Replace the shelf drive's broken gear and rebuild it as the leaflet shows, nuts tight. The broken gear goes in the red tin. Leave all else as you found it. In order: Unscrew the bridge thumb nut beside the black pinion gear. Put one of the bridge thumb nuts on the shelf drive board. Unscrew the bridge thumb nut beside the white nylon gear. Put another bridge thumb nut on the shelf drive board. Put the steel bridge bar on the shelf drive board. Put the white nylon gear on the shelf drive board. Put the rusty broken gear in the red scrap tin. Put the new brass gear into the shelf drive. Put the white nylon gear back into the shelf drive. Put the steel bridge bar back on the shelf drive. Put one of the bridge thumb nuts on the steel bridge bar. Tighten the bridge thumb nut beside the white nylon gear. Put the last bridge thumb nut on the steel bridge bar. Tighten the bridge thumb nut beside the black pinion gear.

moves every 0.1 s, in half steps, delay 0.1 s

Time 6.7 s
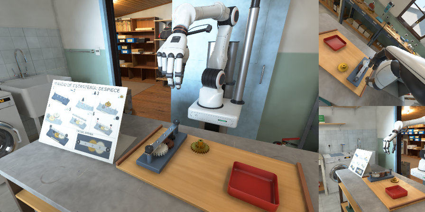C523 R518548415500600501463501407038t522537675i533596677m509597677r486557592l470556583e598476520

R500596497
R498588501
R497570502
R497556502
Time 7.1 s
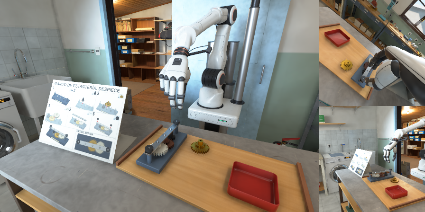C523 R519569413501600501463501407044t521534676i533599678m509599678r486557594l470556585e594475517

R497540502498502501500
R498526501
hold
R498502501
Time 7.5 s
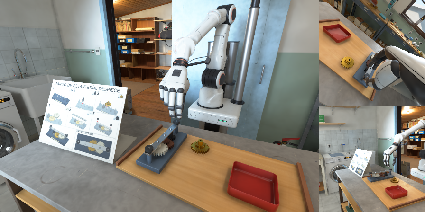C523 R519579413500600500463501407044t521534676i533599678m509599678r486557594l470556585e592474515

hold
hold
hold
R495510507t500501500i500498500
R489524511t500508499i500495499m500497499r500500498l501500498
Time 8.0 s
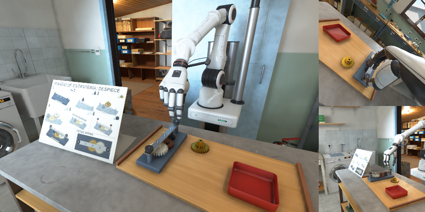C523 R519579413500600500463500407044t521534676i533599678m509599678r486557594l470556585e592474514

R489534511t500502500i500498499m500498500r500500501l501500500
R491536507t500505499i500497499m500497499r500500499l500500499
R495530504t501513497i499493498m500494498r500501497l500501497
R500522503t500501500i500501500m501500500r499500500l500500501
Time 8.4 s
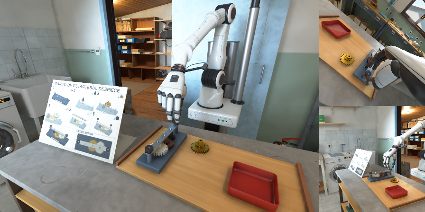C523 R517586415500600500463500407037t522538676i533596677m509597677r486557593l470555584e590474512

R501512502t499494501i501503501r500500502
Rt499490503m500503502l500500502
Rt500495501r500500501
Rl501500500
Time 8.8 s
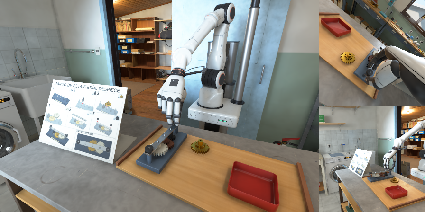C523 R517589416500600500463500407038t521537676i534596678m509597677r486557594l469556585e589473510

hold
hold
R500498500500498500500t500506500i500495500m500494500
R500498500500494500500t500512500i500490500m500489500
R498500501500494500500t500505500i500496500m500497500
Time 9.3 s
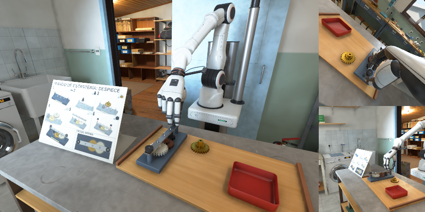C523 R517589415500600500464500407033t521539677i534593678m509593678r486557594l470556585e589473510

R498500501500494500500t501506498i499497499m500497498r500500498l500500499
R500498500500494500500t501514496i499494498m500494497r500500496l500500496
R500498500500494500500t502523493i498489497m500488496r500500496l501500496
R498498501498490501500t502523493i498489497r500500496l501501496
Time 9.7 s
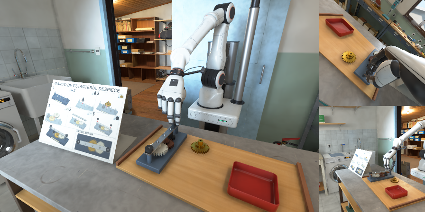C523 R517589416500600501469501405021t521546676i534588677m509587676r486557591l470556582e588473509

R500498500500486500500i498489497r500500496l501501496
R500498500500476500500t502522493i498488497m499492497r500501496
R498498501499466498500r500501496l500501497
R497498500499450498500t501520494i499489497m499493497r500501496l500501497
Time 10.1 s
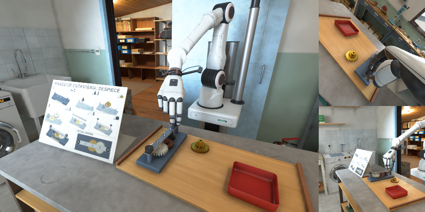C523 R517589416499600500483500401019t522547676i533588678m509585677r486557586l470557578e586473508

R497500500500436500500t502522493i499488496m500492497r500501496l500501497
R499500498500424500500r500501496l500501497
R499500498502410499500t501522493i498488496
R499500498502404499500r499502498l500501498
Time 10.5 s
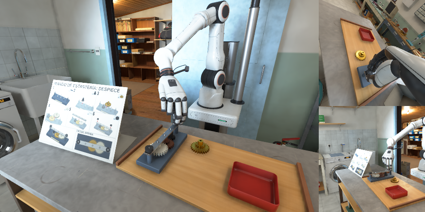C523 R516588416498600499534500406019t522546676i534588678m509585677r486558581l469558574e576473499

R499500498502408499500
R498500501503422498500
R498500501503442498500r500502499
R500500500503464498500
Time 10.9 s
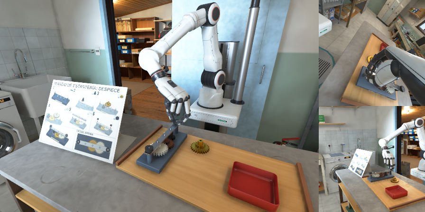C523 R516588415499600499584500445019t522547676i534588678m509585677r486560580l469559572e560477487

R500500500503484498500
hold
hold
Rt500512496i499493498m500495498
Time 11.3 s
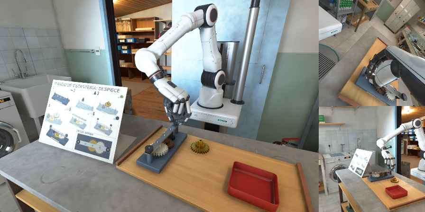C523 R516588415500600500589500455019t522547676i534588678m509585677r486561579l469559572e556478483

R501498502t500501500i500499500m500499500
R500496503t500499500i500501500m500501500
R500496503t500499500i500502500m500502500
R499494498t500499500i500502500m500502500
R498492497t500498500i500502500m500502500
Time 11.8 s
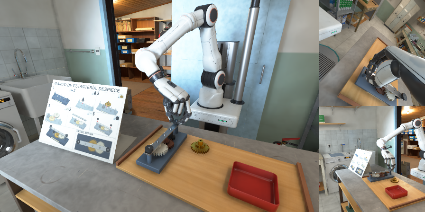C523 R516588415500600500589500455023t522545676i535591678m509588677r486561579l469559572e556478483

Rt500492500i499507500m500508500r500499502l500499502
Rt500491500i499507500m500509500r500497509l501497508
Rr500498506l501498505
Ri500501500m500503501r500496506l502497505
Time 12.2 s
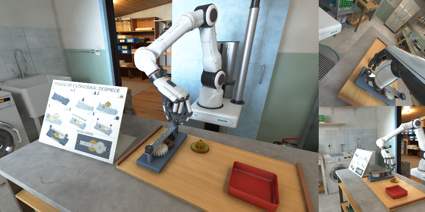C523 R516587415500600500589500455039t522537676i534598678m509596677r486559585l469557577e556479483

Rr500497505l501498504
R501498502
Rr500500503l500500503
Rr500501502
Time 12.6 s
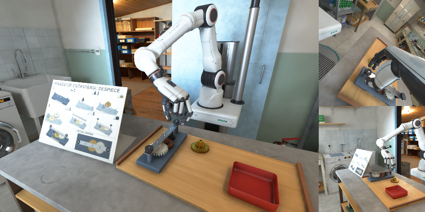C523 R516587415500600500589500455042t522535676i534598678m509598678r486556591l470555582e556479483

R501498502r500501502l500501502
Rr500501502
R502498503
hold
hold
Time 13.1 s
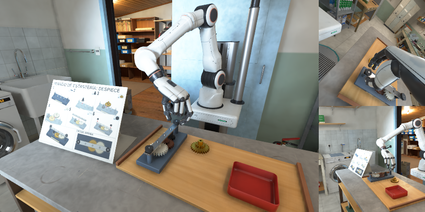C523 R516587415500600500589500455042t522535676i534598678m509598678r486557594l469555584e556478483

hold
R513498500
R526498495
R523498477
R515498460
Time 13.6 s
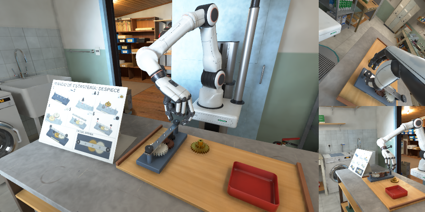C523 R518587414500600500589500455042t522535676i534598678m509598678r486557594l469555584e558478484

R526500462t499503500
R544502478t498505500
R549502507t500506500
R542502531t503507500
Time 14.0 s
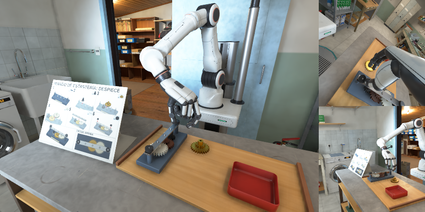C523 R524587407499600501589501455046t518531677i534598678m509598678r486557594l469555584e559478482

R519502546
R492500552t508500501
R467498536t503497500
R454500516t502493501
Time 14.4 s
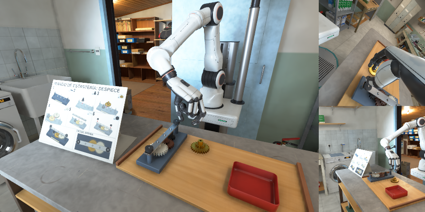C523 R528587415499600500589500455035t521542676i534598678m509598678r486557594l470555584e564476488

R455502487t499493500
R467502465t496493501
R493502455t493494500
R519502457t492498500
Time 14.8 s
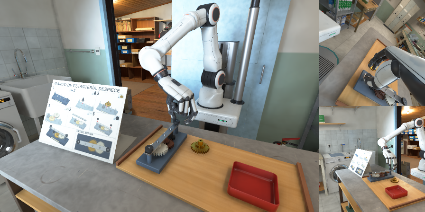C523 R520586414500600500589500454041t527536676i534598678m509598678r486557594l470555584e558478484

R539504475
R549504497t497505500
R541502526t501507500
R526502546t505507500
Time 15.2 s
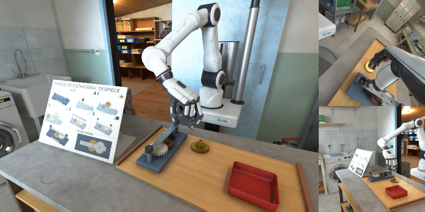C523 R526587407499600501589501455048t514529677i534598678m509598678r486557594l470555584e560477483

R498502552t511504500
R472502545t510498501
R455500520t506494501
R449502494t503490502
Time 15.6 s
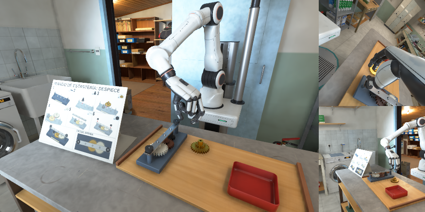C523 R527586416500600500589500455033t521544675i534598678m509598678r486557594l470555584e564476488

R465502469t499491502
R485502456t497494501
R514502456t494496501
R538504468t493501500
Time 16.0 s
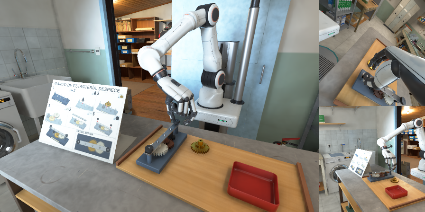C523 R519586411500600501589500454046t528531677i534598678m509598678r486557594l470555584e558478483

R549504494t495506499
R549504520t499509499
R529502541t505510499
R506502553t512509500
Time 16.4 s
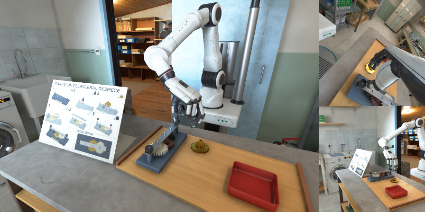C523 R527586408498600500589502455048t510529676i534598678m509598678r486557594l470555584e562477484

R477502549t514502501
R455502527t508497501
R452502497t504495501
R461502472t500494501
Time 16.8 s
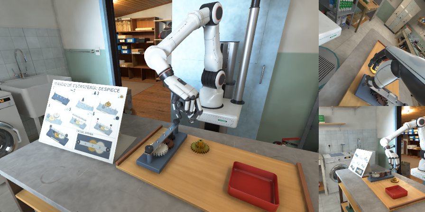C523 R525586417500600499589500455036t525540676i534598678m509598678r486557594l470555584e563476487

R482502458t496495501
R509502453t491496501
R536502464t490501500
R550504486t492507499
